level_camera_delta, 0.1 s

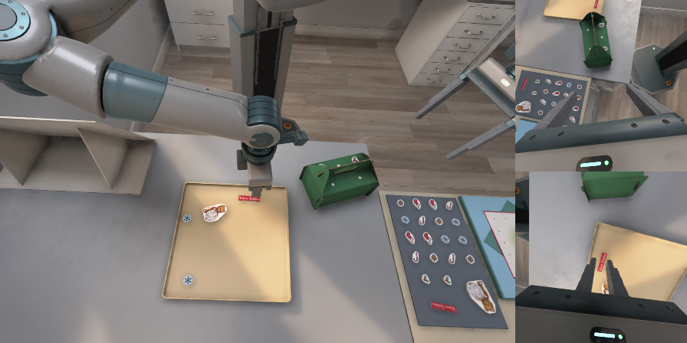R 18 573 277, 0 100 1, 7 1 -100, 25. L 461 453 375, -41 91 -11, -28 0 96, 120. Base. Camera 644, 3 87 49, 100 -4 0

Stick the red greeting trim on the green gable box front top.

R485526495499514500500 L500500500 B500500500
